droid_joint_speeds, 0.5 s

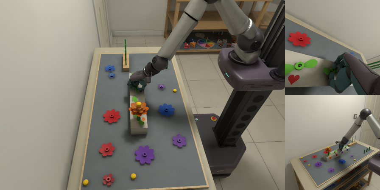R joints -4 50 7 99 83 -22 -60, 614 41 64, 0 0 -100, 92 -38 0, 5, tips 18 32 107, 18 60 108, 7 44 68, -10 41 61, -21 40 55. Torso joints 728. Base. Camera 646 812 819, -6 -69 -72, -100 6 2

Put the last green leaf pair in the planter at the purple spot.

[-0.01, 0.03, 0.00, -0.01, -0.05, 0.00, 0.05, 0.98, 0.000, 0.000, 0.000, 0.000, 0.000, 0.000, 0.000, 0.000, 0.000, 0.000, 0.000, 0.000, 0.000, 0.000, 0.000, 0.000, 0.000, 0.000, 0.000]
